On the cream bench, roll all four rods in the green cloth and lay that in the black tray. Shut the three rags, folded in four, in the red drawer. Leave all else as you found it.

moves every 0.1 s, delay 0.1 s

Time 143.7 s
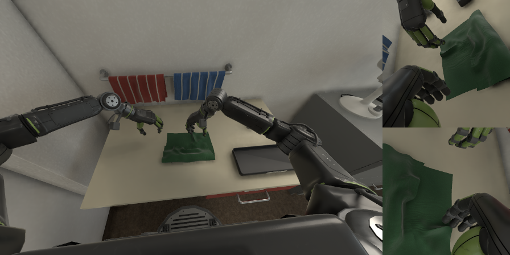C551 R510624345521597492410522536054t515512625i521581626m504581626r488582621l472584609e587584305 L455621343500600500403500477054t515487625i521419625m504419625r487418622l473416610e387555281 E494550

R508501505502485505500 L511503505500508500500
R508501505501484505500 L512503505500509500500
R507501505500484504500 L513503505500509500500
R508502506500484504500 L514504506501508500500
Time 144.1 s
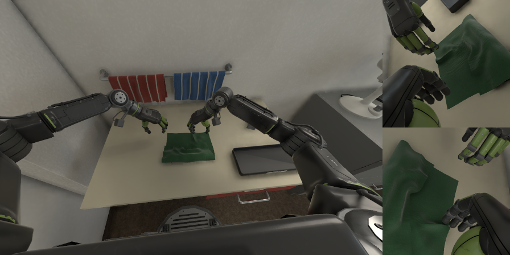C551 R513625348515599498402515514054t515512625i521581626m504581626r488582621l472584609e589584303 L460623346500600500400500490054t515487625i521419625m504419625r487418622l473416610e392558286 E494550

R508502506500484505500 L514505506501508500500
R508503505500485505500 L515505506500508500500
R507503505500485505500 L516505506500508500500
R507503506500484505500 L516505506500508500500
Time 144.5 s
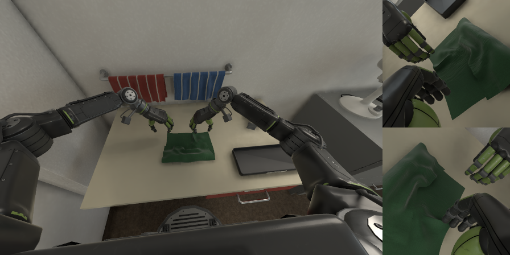C551 R516626351508600501401508491054t515512625i521581626m504581626r488582621l472584609e589584303 L466625349500600500400500503054t515487625i521419625m504419625r487418622l473416610e399561292 E494550

R506503506499485504500 L515505506500508500500
R506503505499487503500 L514505505500507500500
R505503503500490502500 L511503504500505501500e517501509
R503502502500493502500 L508502502501504501500e513498508
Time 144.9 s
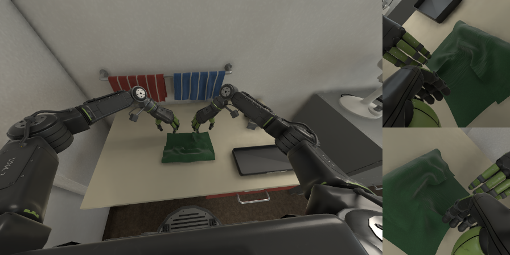C551 R519628353501600500405501470054t515512625i521581626m504581626r488582621l472584609e586584305 L473628352500600499401500514054t515487625i521419625m504419625r487418622l473416610e408563297 E494550

R502500501500496501500 L505500501501502500500
hold
hold
hold
hold
